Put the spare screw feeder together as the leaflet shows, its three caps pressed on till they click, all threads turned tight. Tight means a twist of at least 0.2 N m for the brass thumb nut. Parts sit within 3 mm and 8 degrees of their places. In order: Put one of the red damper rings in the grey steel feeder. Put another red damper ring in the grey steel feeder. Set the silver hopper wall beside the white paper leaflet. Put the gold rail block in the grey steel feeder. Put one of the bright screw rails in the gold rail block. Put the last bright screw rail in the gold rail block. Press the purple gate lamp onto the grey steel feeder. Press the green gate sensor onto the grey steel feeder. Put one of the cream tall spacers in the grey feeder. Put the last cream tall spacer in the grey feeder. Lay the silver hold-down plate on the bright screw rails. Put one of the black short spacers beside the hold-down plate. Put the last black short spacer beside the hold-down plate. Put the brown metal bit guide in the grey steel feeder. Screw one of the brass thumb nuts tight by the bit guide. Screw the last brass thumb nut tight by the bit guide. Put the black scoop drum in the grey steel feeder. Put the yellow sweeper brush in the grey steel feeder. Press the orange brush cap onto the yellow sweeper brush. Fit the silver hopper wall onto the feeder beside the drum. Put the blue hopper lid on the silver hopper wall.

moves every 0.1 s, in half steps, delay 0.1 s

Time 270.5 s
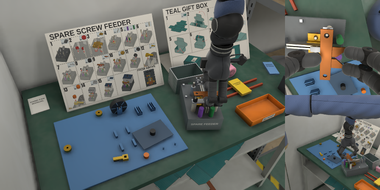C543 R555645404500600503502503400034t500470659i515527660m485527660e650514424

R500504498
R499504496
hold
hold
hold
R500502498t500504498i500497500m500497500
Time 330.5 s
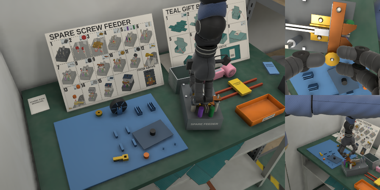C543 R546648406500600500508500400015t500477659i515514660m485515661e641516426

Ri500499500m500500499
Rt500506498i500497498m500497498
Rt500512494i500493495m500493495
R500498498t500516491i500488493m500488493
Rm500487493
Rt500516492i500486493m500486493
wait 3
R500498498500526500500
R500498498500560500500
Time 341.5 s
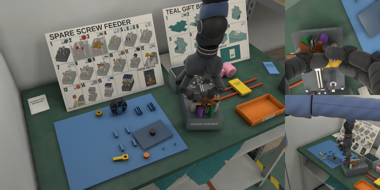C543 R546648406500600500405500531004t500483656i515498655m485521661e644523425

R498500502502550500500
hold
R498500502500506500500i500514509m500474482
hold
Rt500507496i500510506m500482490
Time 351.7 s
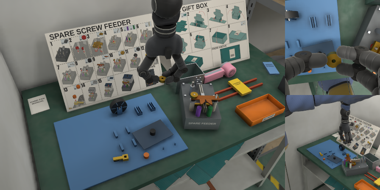C543 R519634410500600503594499535014t500480658i515515660m485517660e613496429

R569498491502444498500e562498498
R567498491502444498500e574522496
R567498491501444496500e580528495
R570498493501442496500e572508492
R572500492501442496500
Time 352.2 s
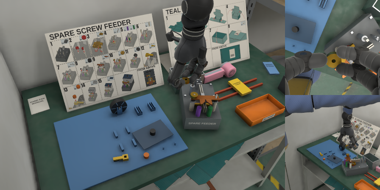C543 R539634409500600505561496579014t500480658i515515660m485517660e633498428

R578504492501446496500
R584506491502462498500
R584512491502478498500
R563524491e568528481
R539534493e547540488
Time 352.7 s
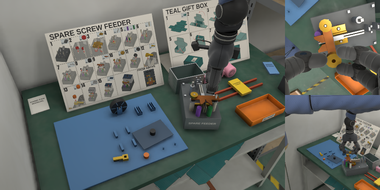C543 R561637407501600507528493596014t500480658i515515660m485517660e654502423

R518534498
R504526497
R499516496
hold
hold
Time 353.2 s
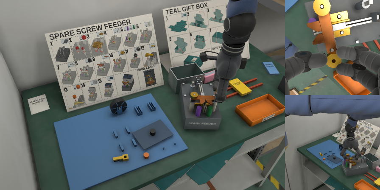C543 R564644407501600506529493596014t500480658i515515660m485517660e655507423

hold
R497498496500498502500
R494500497
R494500497
R494498497
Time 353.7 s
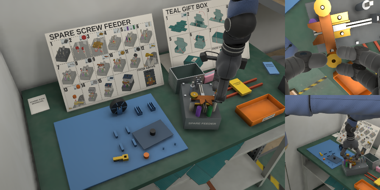C543 R564645407500600507528494596014t500480658i515515660m485517660e655507423

R496498497500500502500
hold
hold
hold
hold
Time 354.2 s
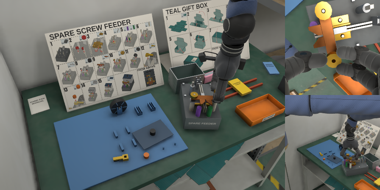C543 R563645407499600507528494596014t500480658i515515660m485517660e655507423

R500498498498500500500
hold
R500498498
R500500498
R500502498
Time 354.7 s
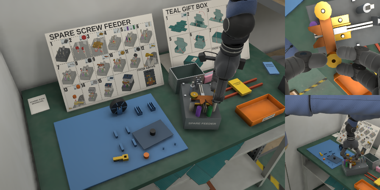C543 R563645407499600506528495596014t500480658i515515660m485517660e655508423

R499504496
R499504496
hold
hold
hold
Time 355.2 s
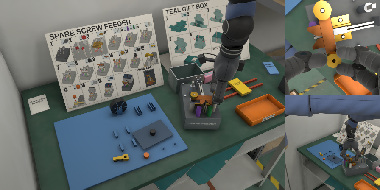C543 R563647407499600506528495596014t500480658i515515660m485517660e655508423

R499500496t500505498m500494496
R499504496t500506498i500497499m500493496
R500506498
R500504498
hold
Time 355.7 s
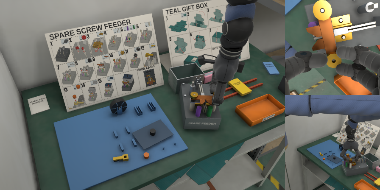C543 R563648407499600506528495596013t500481658i515515660m485516660e654509423

R500498498500506500500
R500498498500538498500
R500498498500572498500e488504504
R500500498502588500500
R500498498502590500500
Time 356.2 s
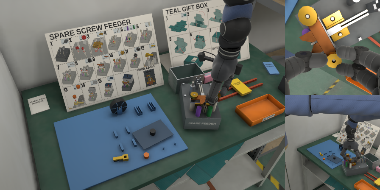C543 R563648407502600505568495573013t500481658i515515660m485516660e652510424

R502498498500590500500e498506500
R502498498500592500500
R499498496500592498500
R501498496500594498500e500508500
R501498496500594500500
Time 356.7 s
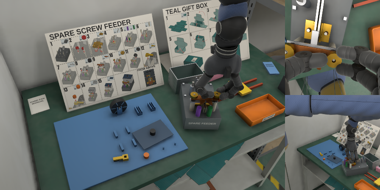C543 R563648407505600501600495493013t500481658i515515660m485516659e651511424

R501498496500594500500
R501498496500596500500e509510495
R499498494500596500500
R499500494500598500500
R499498494500598500500e513508494
